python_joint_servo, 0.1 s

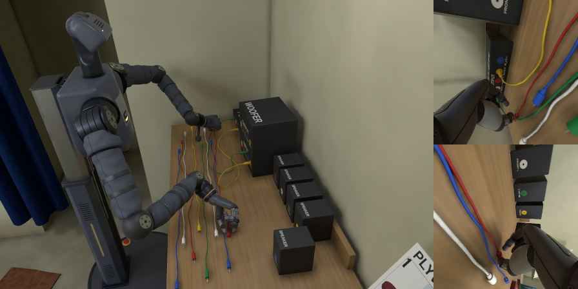R joints 16 40 -55 107 -20 -95 43, 450 -324 18, -4 -71 -71, 100 -9 3, 6, tips 14 31 124, 15 62 126, 6 43 74, -10 40 66, -22 39 59. L joints 61 57 -106 105 2 -78 63, 504 394 45, 8 71 -70, -100 9 -2, 6, tips 15 -32 124, 15 -62 126, 6 -44 75, -10 -40 66, -21 -39 59. Torso joints 724. Base. Camera 335 -1157 915, 10 84 -53, 98 -16 -7
right.servo_j([0.286, 0.690, -0.955, 1.863, -0.349, -1.652, 0.747])
right.gripper.move(0.006)
right.move_thumb(0.014, 0.031, 0.124)
right.move_index(0.015, 0.062, 0.126)
right.move_middle(0.006, 0.043, 0.074)
right.move_ring(-0.010, 0.040, 0.066)
right.move_little(-0.022, 0.039, 0.059)
left.servo_j([1.068, 0.989, -1.846, 1.839, 0.039, -1.369, 1.101])
left.gripper.move(0.006)
left.move_thumb(0.015, -0.032, 0.124)
left.move_index(0.015, -0.062, 0.126)
left.move_middle(0.006, -0.044, 0.075)
left.move_ring(-0.010, -0.040, 0.066)
left.move_little(-0.021, -0.039, 0.059)
torso.move(0.724)
base.move(0.000, 0.000, 0.000)

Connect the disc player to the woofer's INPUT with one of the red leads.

right.servo_j([0.280, 0.685, -0.958, 1.841, -0.354, -1.633, 0.759])
right.move_thumb(0.015, 0.031, 0.125)
right.move_little(-0.021, 0.039, 0.059)
left.servo_j([1.068, 0.986, -1.845, 1.836, 0.041, -1.369, 1.099])
left.move_thumb(0.015, -0.032, 0.125)
left.move_ring(-0.010, -0.040, 0.067)
